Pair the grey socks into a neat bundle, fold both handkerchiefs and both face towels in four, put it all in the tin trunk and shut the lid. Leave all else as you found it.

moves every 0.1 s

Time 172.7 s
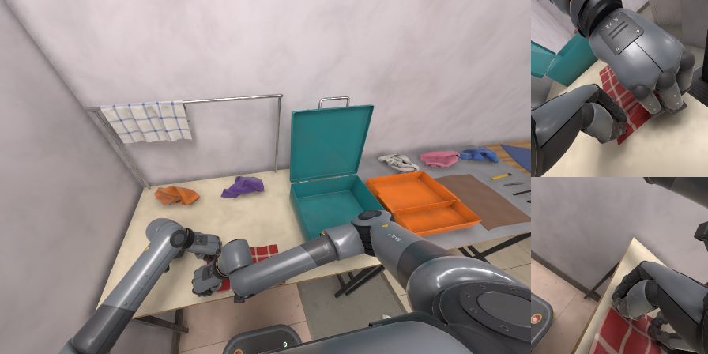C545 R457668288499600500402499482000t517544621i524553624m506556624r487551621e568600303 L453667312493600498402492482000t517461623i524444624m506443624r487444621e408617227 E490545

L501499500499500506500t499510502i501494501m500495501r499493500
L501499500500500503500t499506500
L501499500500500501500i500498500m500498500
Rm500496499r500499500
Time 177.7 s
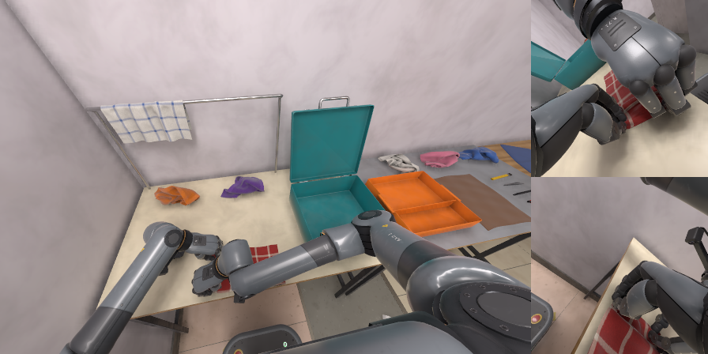C545 R457668288499600501402499482000t517544622i524553623m506555624r487550621e568600303 L455668313505600501402505481000t517458621i524444623m506443623r487446621e409618226 E490545

Lr500501500
Lt501496499
Li500504499
Lm500502499
Lt501495498
Lr500501500
Li500504499
R500500501 L500500501
R501496501 L501495501
R503491501 L503490501
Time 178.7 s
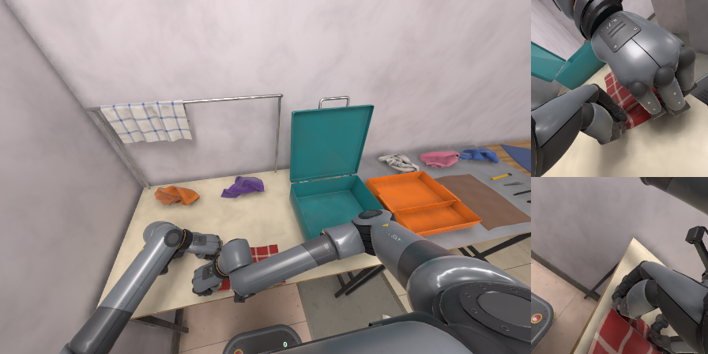C545 R457667288499600500402499482000t517544622i524553623m506555624r487550621e568600303 L455667313505600500402505481000t518458621i524445624m506444623r487447621e409618226 E490545

R506484501 L506484501
R509480501499500501500 L509480501500500501500
R511482501 L510481502
R511485502 L510485502500500501500
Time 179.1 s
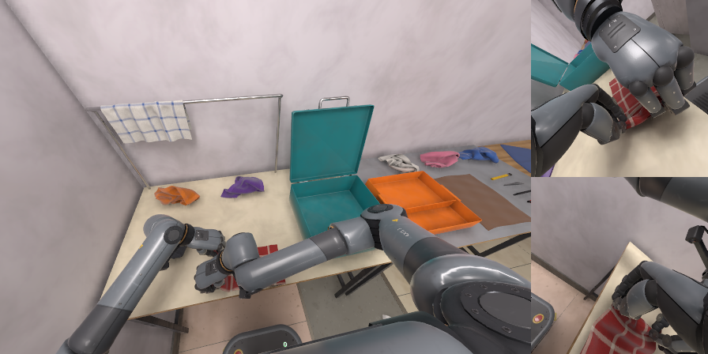C545 R461660289498600500402498482000t517544622i524553623m506555624r487550621e573596305 L458660313504600501402504481000t518457621i524445624m506445623r487447621e409617227 E490545

R510486503500500501500 L511487502500500501500
R510487502 L511486502500500502500
R512487502 L511487502
R514488502500500501500 L513487503499500502500
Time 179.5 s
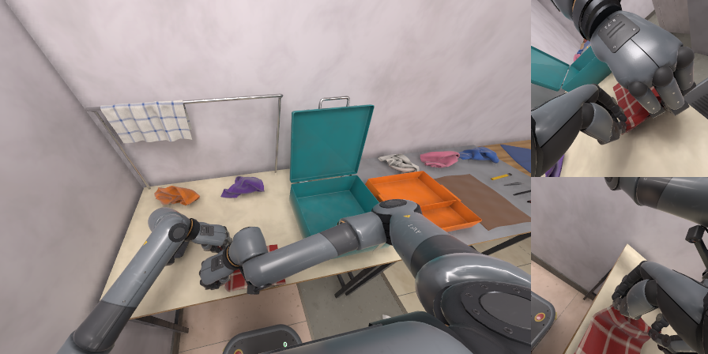C545 R466653290497600500402497482000t517544622i524553623m506555624r487550621e578592306 L463654314501600500402501481000t518457621i524445624m506445623r487447621e409618230 E490545

R515488503 L514488503e506503510
R514489502499499501500 L513489503500500502500
R508493501 L509493501
R502498501500500500500
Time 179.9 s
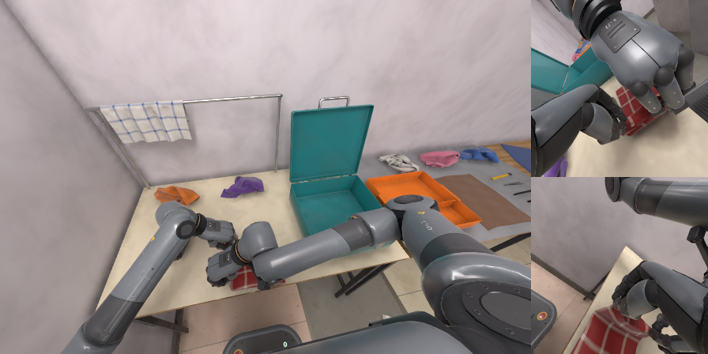C545 R471650290495600499402495481000t517544622i524553623m506555624r487550621e584588305 L467650315499600500402499481000t518457621i524445624m506445623r487447621e411618234 E490545

hold
hold
hold
hold
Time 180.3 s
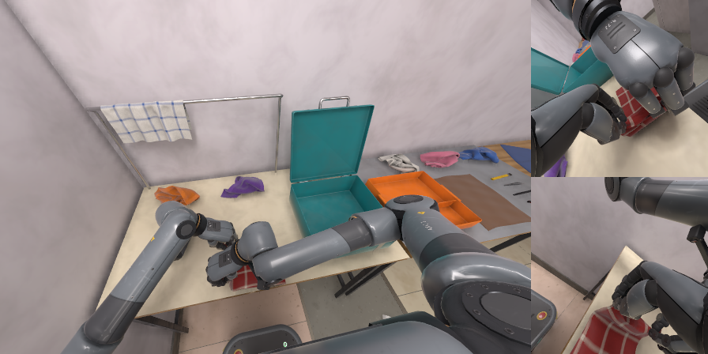C545 R471650291495600499402495482000t517544622i524553623m506555624r487550621e584588305 L467650315499600500402499481000t518457621i524445624m506445623r487447621e411618234 E490545

R501499499
hold
hold
hold
R507497501500500501500 L507496501500500501500
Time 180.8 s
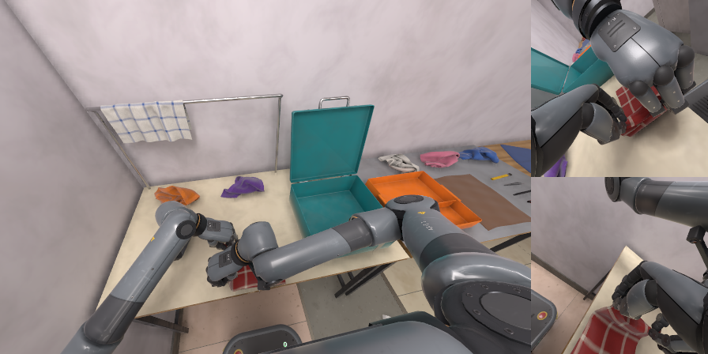C545 R471650290495600499402495482000t517544622i524553623m506555624r487550621e584588305 L467650315499600500402499481000t518457621i524445624m506445623r487447621e411618234 E490545

R514493503 L514493503499500502500
R518491504500500501500 L517491503499500502500
R518492503499500502500 L517492503500500502500
R517494503 L517493503500500502500
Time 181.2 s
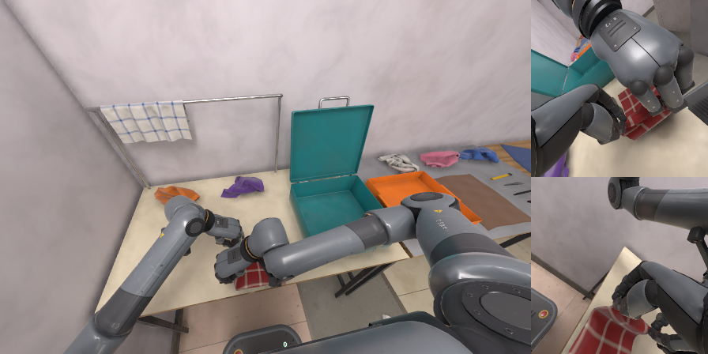C545 R477646292493600499402493482000t517544622i524553623m506555624r487550621e591583304 L473647316496600499402496481000t518457621i524444624m506445623r487447621e413619239 E490545

R517496503500500501500 L516495503500500502500
R517496503500500501500 L516497503499500502500
R517497503500500501500 L516497503499500502500
R517499503499500501500 L517498503500500502500
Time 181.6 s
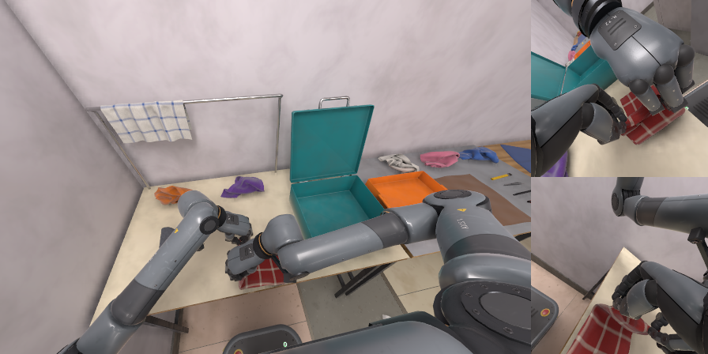C545 R485645293491600499402491482000t517544622i524553623m506555624r487550621e599578301 L481645318493600498402492482000t518457621i524444624m506445623r487447621e416619244 E490545

R517501503499500501500 L516500503500500502500
R517501503500500502500 L516502503500500502500
R517502503 L516502503500500502500
R517504503499500501500 L516503503500500502500e512502509
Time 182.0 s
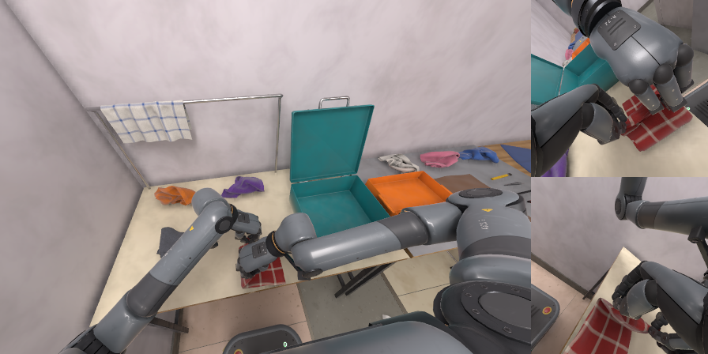C545 R492645294489599499402489482000t517544622i524553623m506555624r487550621e605572297 L487645319489599498402489481000t518457621i524444624m506445623r487447621e420619249 E490545

R517505503499500501500 L516505503500500502500
R517506503500500501500 L517506503500500502500
R516507503500500501500 L516507503499500502500
R515508503 L515507503499500502500
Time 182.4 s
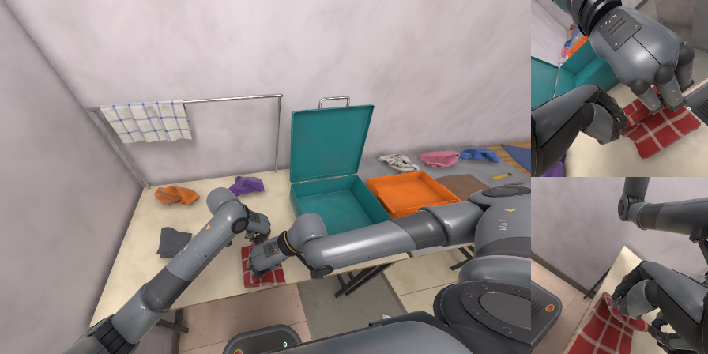C545 R499648296487599498403487482000t517544622i524553623m506555624r487550621e610567294 L494648320486599497403486482000t518457621i524444624m506445623r487447621e425619253 E490545

R515510503499500501500 L514509503500500502500
R515511503 L514510503
R514510503500500501500 L513510502500500501500
R512511502500500501500 L512511502500500502500
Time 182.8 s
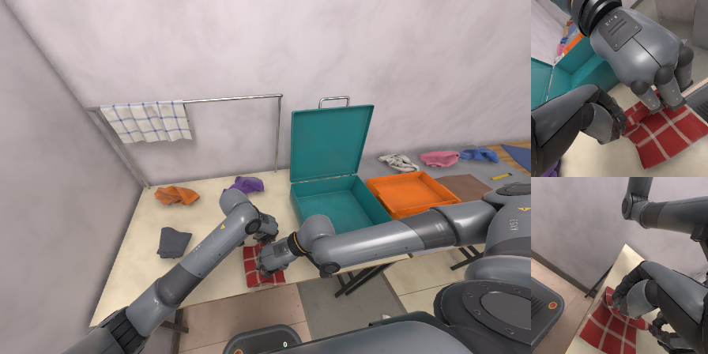C545 R505651297486599497403485482000t517544622i524553623m506555624r487550621e612564292 L500651322484599497403484482000t518457621i524444624m506445623r487447621e428619256 E490545

R511512502500500501500e499494502 L511512502
R511512502500500501500e499494502 L510512502500500501500
R510512502 L509512502500500501500
R509514502 L508513501500500501500
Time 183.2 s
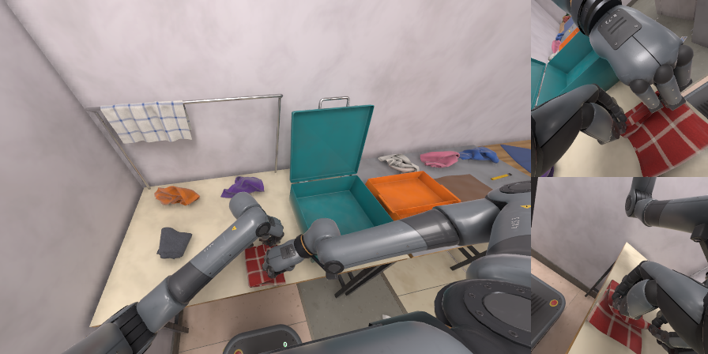C545 R510657298484599497403484482000t517544622i524553623m506555624r487550621e612562292 L504657323481598496404481482000t518457621i524444624m506445623r487447621e432619258 E490545

R507514501500500501500 L508514501e501499505
R506515501 L506515501500500501500e496496509
R505513501 L505514501e498496507
R504508501 L503509501e501499503
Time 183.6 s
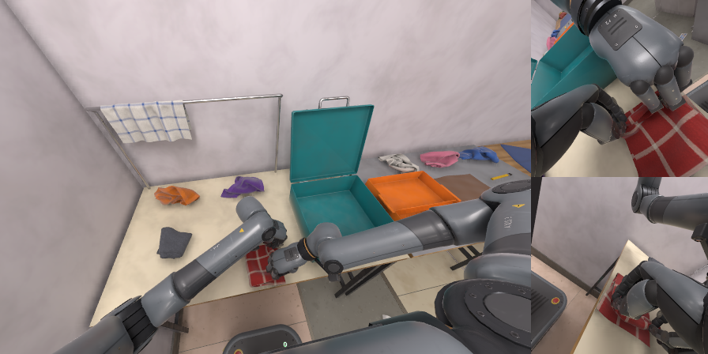C545 R513663298483599497403483482000t517544622i524553623m506555624r487550621e611563293 L507664323479598496404479482000t518457621i524444624m506445623r487447621e432618260 E490545

hold
hold
R500500500
hold
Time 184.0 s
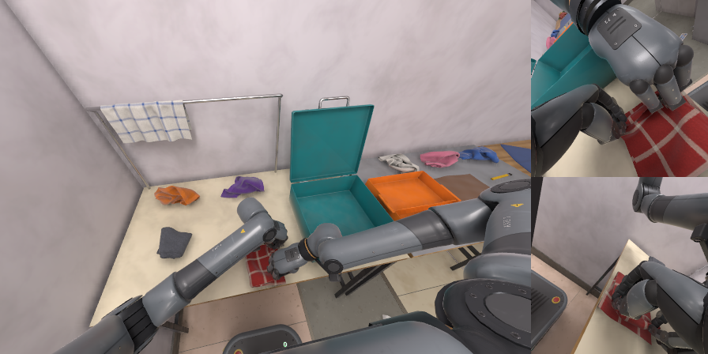C545 R513664299483599497403483482000t517544622i524553623m506555624r487550621e611563294 L508664323480598496404479482000t518457621i524444624m506445623r487447621e432618260 E490545

hold
R500502500 L501502501
R501503500 L502504501
R502503501t501504499i500498499m500497499r500501500 L503503501500500499500t500497499
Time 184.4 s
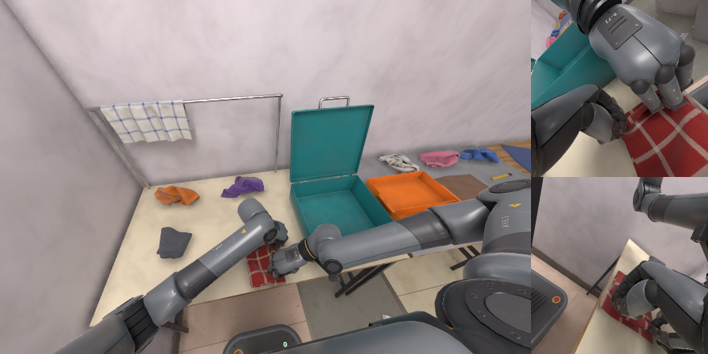C545 R514665299483599497403483482000t517544622i524553623m506555624r487550621e611563294 L508665323480598496404480482000t517457621i524444624m506445623r487447621e432618261 E490545

R502501501500500499500t500496501i500502501m500501500r499506500 Li500503499
R502500500t500491502i501506501m500504500r499508500 L502500500500500498500t500500501i500502499m500499500r500498500
R502499500500500499500i500504501m500503500r499507500 L502500500t500506502i500497500m500496501r499494500
R502499500500500498500t500491501i501506500m500506500r499507500 L502499500500500498500t500510502i501494501m500494502r499492500
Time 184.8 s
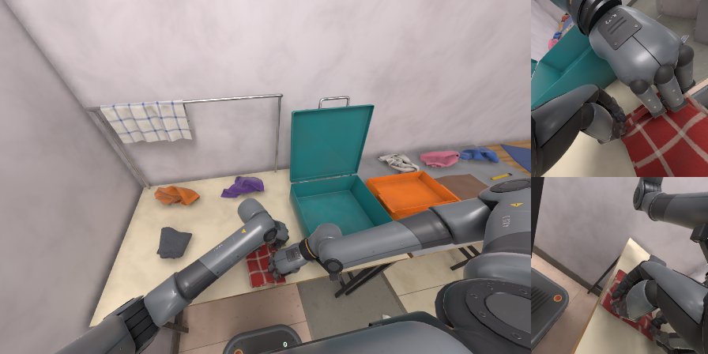C545 R515665299485599497403484482006t517536624i524558625m506558625r486558621e611563294 L509665324482598496403482482001t517461622i524443623m506442624r487444621e433618260 E490545

R502500500t500496500i500503500m500502500r500503500 L502499501501500498500
R502500500501500499500t500495500i500505500m500505500r500505500 L502500501501500498500t500508501i501494501m500495501r499494500
R502500501501500499500t500498500i500503500m500502500r500503500 L503500500t500504500i500497500m500497500r500497500
R503499501500500498500t500495500i500505500m500505500r500505500 L503500500500500498500t500505500i500496500m500496500r500495500
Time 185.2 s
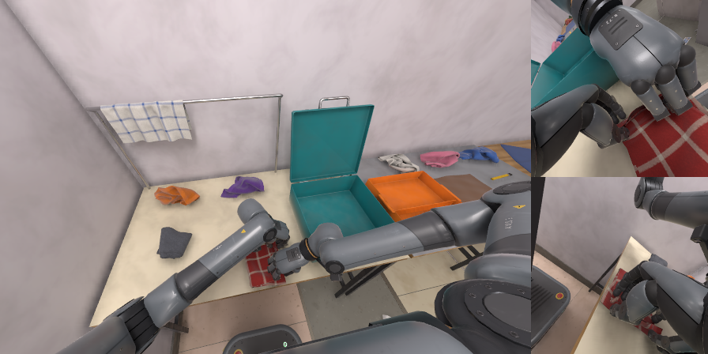C545 R515665299486599498403486482016t517531624i525563624m506563625r486563621e611563293 L510665324484599497403484482016t517469623i525437625m506437625r486437621e433619260 E490545

R503499501 L503500500m500497500
R504499501500500498500 L503499501500500498500
R505499501501500497500t500499500 L505498501501500498500i500499500e497497504
R505498501501500497500 L506498501501500498500e494495507
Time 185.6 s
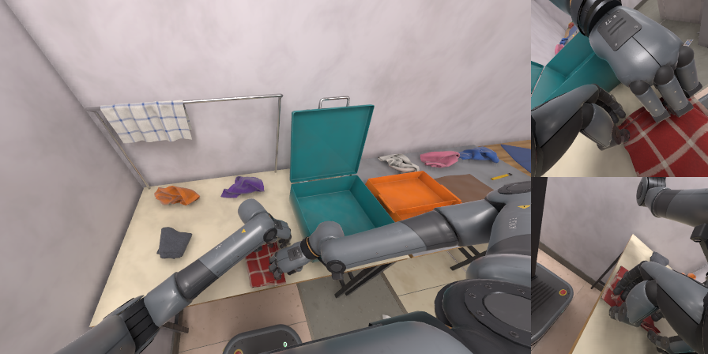C545 R518665300490600499402490482022t517527623i525566625m506566625r486566621e612562292 L512665324488599498402487482022t517472623i525434625m506434625r486434621e432618260 E490545

R505498500500500497500 L507498501500500497500e495496507
R506498500500500497500 L507498501500500497500
R506498501501500497500 L506498501501500498500
R506498501501500497500 L507498501501500498500
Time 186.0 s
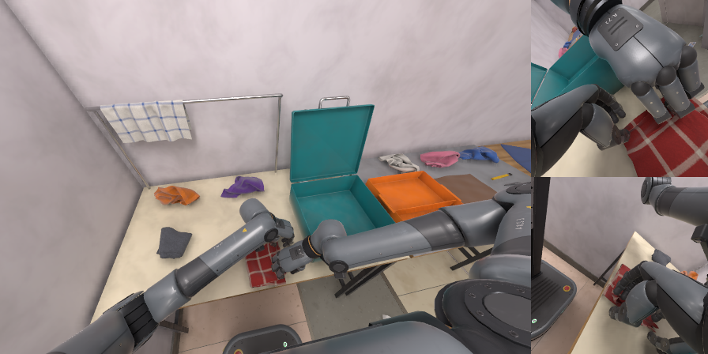C545 R520664300494600499402494482023t517527624i525566625m506566625r486566621e613561291 L515664325491600498402491482022t517472623i525434625m506434625r486434621e432617262 E490545

R505497501 L506497501500499498500
R502491501500501498500 L500490503500498498500
R499484501500503498500 L494483505500497499500
R497481501500504498500 L491480506500497500500
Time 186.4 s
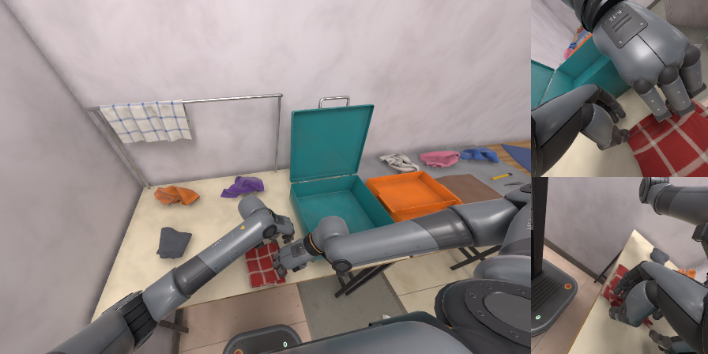C545 R521660300497600500401497484023t517527624i525566625m506566625r486566621e614559289 L515660326493600498402493479022t517472623i525434625m506434625r486434621e431617262 E490545

R496480500500504499500 L492479506500496500500
R497480500500504498500 L492480506500496500500
R497482501501504498500 L492482505500496500500
R498489501 L495488503
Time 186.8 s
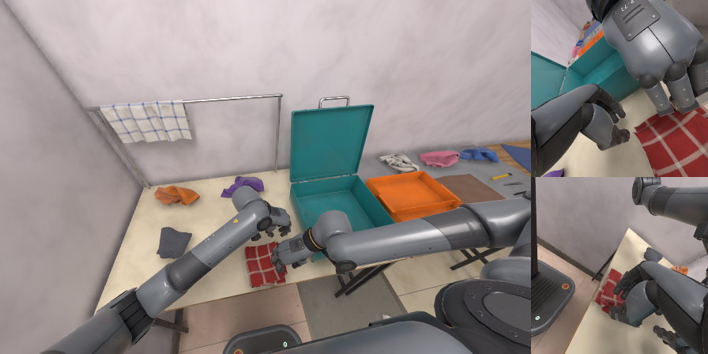C545 R520651301500600500401500490023t517527624i525566625m506566625r486566621e616556287 L512651329494600498404493473022t517472623i525434625m506434625r486434621e429616263 E490545

L498496501
hold
R500500500
B501500500
B509500500
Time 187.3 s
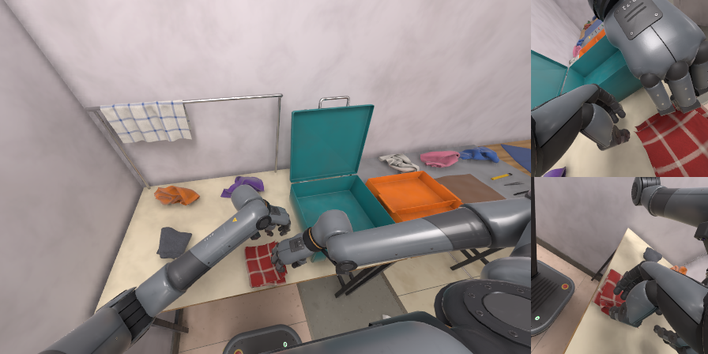C545 R519650301500600500400500490023t517527624i525566625m506566625r486566621e616555286 L511650329493600498404493473022t517472623i525434625m506434625r486434621e429616264 E490545

B523500500
B538500501
B549500502
B555500502
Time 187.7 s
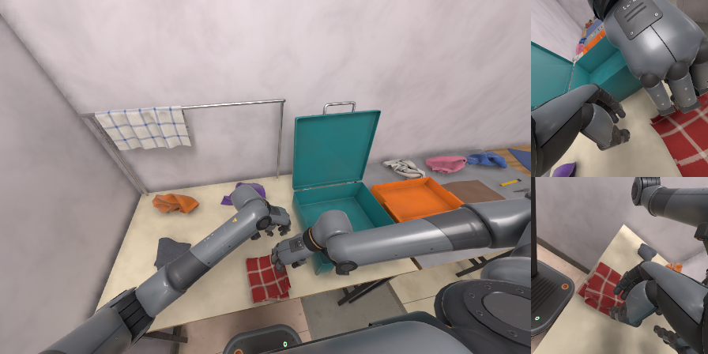C545 R519650301500600501400500490023t517527624i525566625m506566625r486566621e616555287 L511650329493600498404493473022t517472623i525434625m506434625r486434621e429616264 E490545

B555500502
B549500502
B538500501
B523500500
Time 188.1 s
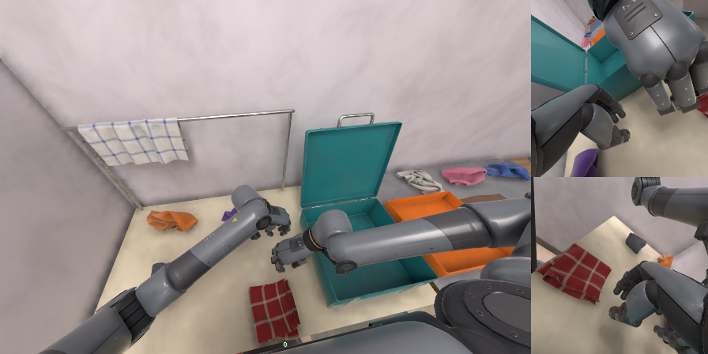C545 R520651300500600500400500490023t517527624i525566625m506566625r486566621e617555285 L512651328493600498404493473022t517472623i525434625m506434625r486434621e430616263 E490545

hold
hold
hold
hold
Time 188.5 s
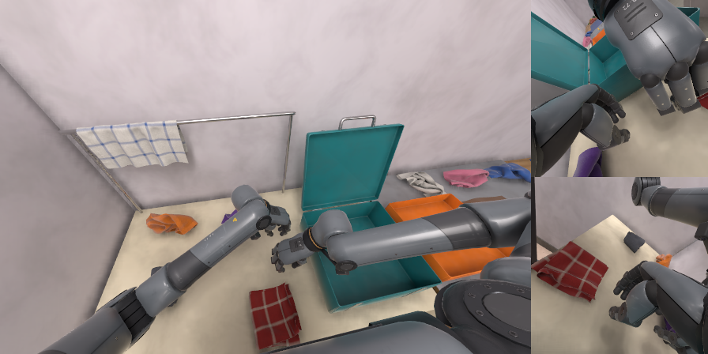C545 R519650301500600500400500490023t517527624i525566625m506566625r486566621e616555287 L511650329493600498404493473022t517472623i525434625m506434625r486434621e429616264 E490545

hold
hold
hold
hold
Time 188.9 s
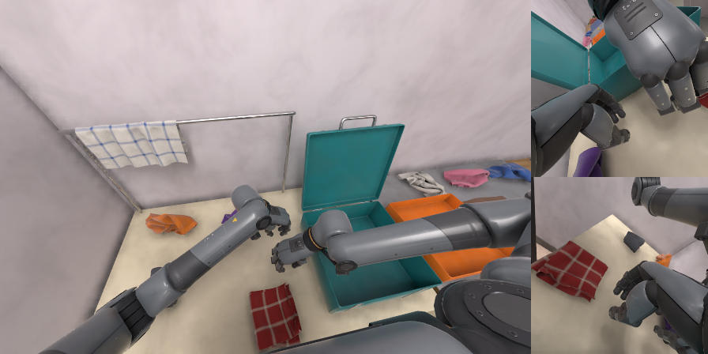C545 R520651300500600500400500490023t517527624i525566625m506566625r486566621e617555286 L512651329493600498404493473022t517472623i525434625m506434625r486434621e429616263 E490545

R493494508500506499500r500501500 L486493504500494500500i500499500m500499500r500499500
R486489518500511498500t500499500i500501500m500501500 L471487510500487500500t500501500
R482486522499513498500r500501500 L464485513500485500500i500499500m500499500r500499500
R481486522499514499500t500498500i500502500m500502500r500502500 L464484513500485500500t500502500i500499500m500498500r500499500
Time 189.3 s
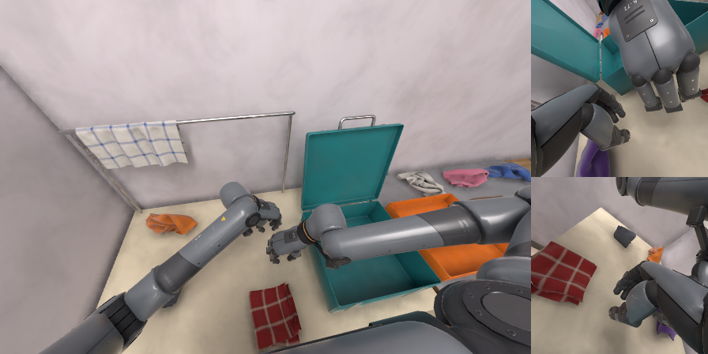C545 R516647306502600500400502501023t517527623i525567625m506567625r486567621e615558289 L504647332494600497408493461023t517473623i525433625m506433625r486433621e425616261 E490545

R482486521500514499500m500501500 L465484512499484501500i500499500r500499500
R484486521500514498500m500501500 L466484512499484501500t500502500i500498500r500498500
R484486522500514498500 L466485512500485501500i500499500r500499500
R483486522500514498500t500499500i500501500m500501500r500501500 L466485512500485501500i500499500m500499500r500499500
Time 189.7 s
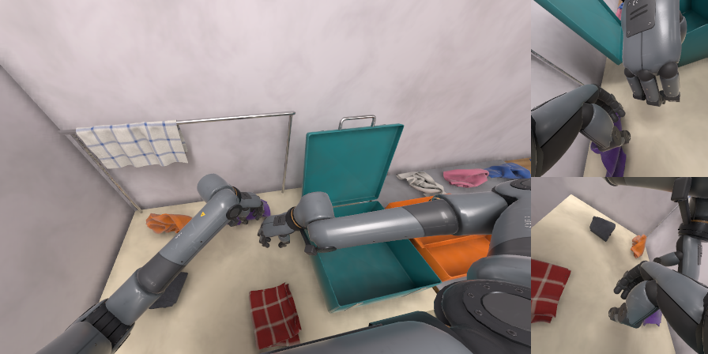C545 R508641316505600498403505524027t517525623i525568625m506568625r485569621e611562293 L487639338494600495421492439027t517475623i525431625m506432625r485431621e419615258 E490545

R482486521500513498500m500501500 L465485512500485500500i500499500r500499500
R482486521500513499500t500498500i500502500m500502500r500501500 L465484512500485500500t500501501m500499500
R483487521500514499500i500501500m500501500 L466484511500485501500i500499500r500499500
R484486521501514499500 L466484511500485501500t500501500
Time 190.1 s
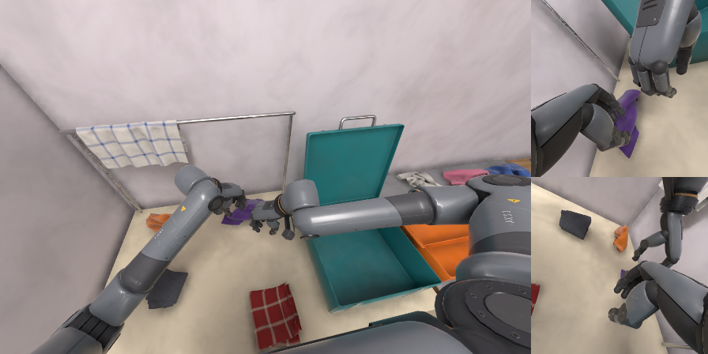C545 R501636324506600496409507541029t516524623i526570625m506570625r485570621e606565299 L474633342495600494435492425029t517476624i526431625m506431625r485430621e416614257 E490545

R483484516504511503500 L466484507502487500500
R482482512507509507500r500501500 L467482501505489498500m500499500
R482481509509508509500 L468481498507490498500
R482481508510508510500e496512500 L468481497508490498500e493503482
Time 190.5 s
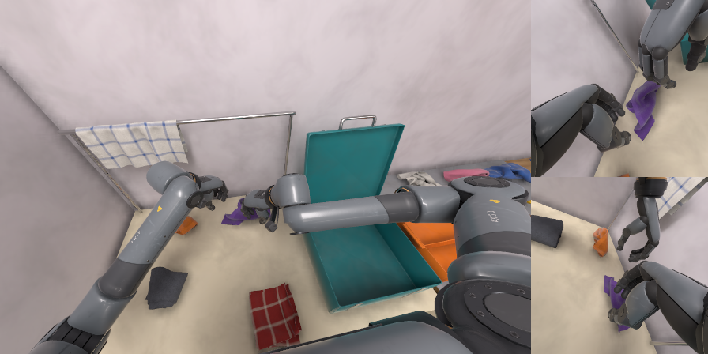C545 R492627332499600504418497557030t516523623i526570625m506570625r485570621e602570301 L458625345498600499452498412030t517476623i526430625m506430625r485430621e411614251 E490545

R482481508510508510500e494514500 L467481498507490498500e494503482
R481482509510508509500i500501500m500501500 L467481499507490498500i500499500r500499500
R481482510509508509500 L468481500507490499500
R481482510509508510500 L468482499507490499500
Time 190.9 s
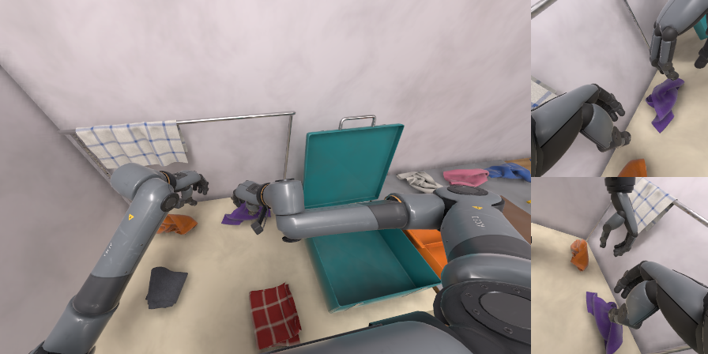C545 R485620336488598517426479564031t516523623i526570625m506570625r485571621e599576302 L445618344500600509464508407030t517477623i526430625m506430625r485429621e408615244 E490545

R482482509510508510500 L468482498507490498500
R482482509510508510500t500499500 L468482498507490498500t500501500
R482483509509508509500 L467482498507490498500
R481483510509509509500 L467481499507490498500
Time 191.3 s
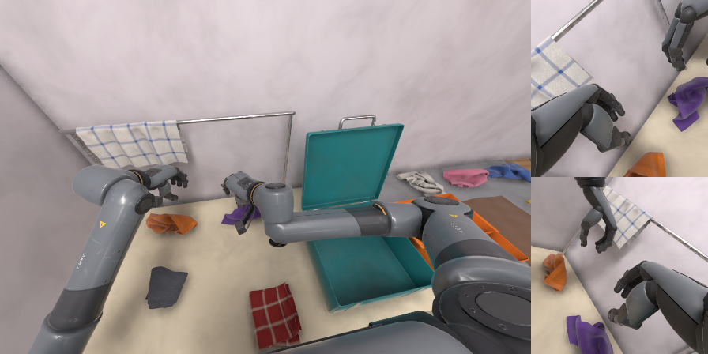C545 R476611341476591534440458568032t516523623i526571625m506571625r485571621e592586302 L430609344501598521480521404031t517477623i526429625m506430625r485429621e407615238 E490545

R481482510510509510500 L468482499507490498500
R481482509510508510500r500501500e478516503 L468482499507490498500
R481482509510508509500e477513504 L468481499507490498500
R481482509510508509500e475513503 L469481498507491498500
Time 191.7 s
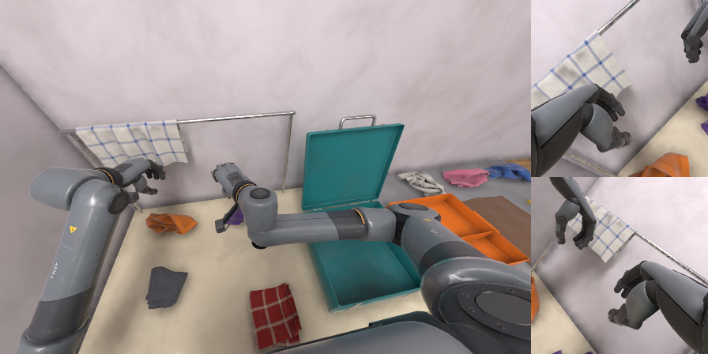C545 R467603346469581550456441567032t516523623i526571625m506571625r485571621e583593303 L416600344501595531496531405031t517477623i526429625m506430625r485429621e406615235 E490545

R481482506511507508500e475511503 L475480498509493500500
R482482502513506506500 L481479497512496501500
R482481500515505505500 L484477497513497501500
R482481500515505505500 L485477497513497501500
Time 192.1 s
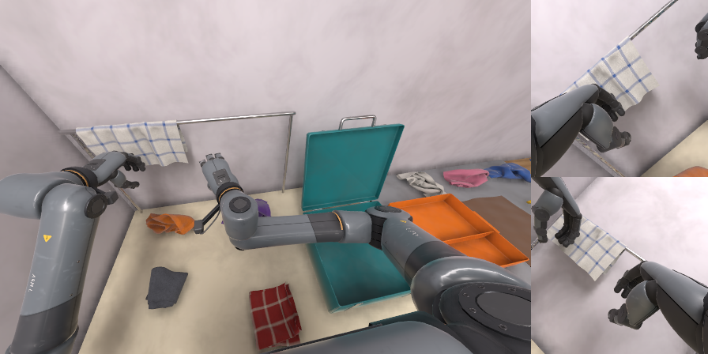C545 R459595348467566567468425558032t516523623i526571625m506571625r485572621e572597304 L406591344498589546503546411031t517477623i526429625m506430625r485429621e407616231 E490545

R482481500514505505500 L485477497513497502500
R482482500514505505500 L485478497513497502500
R482482501514506506500e474498506 L485478498513497501500
R482481501515506506500 L485478498513497501500
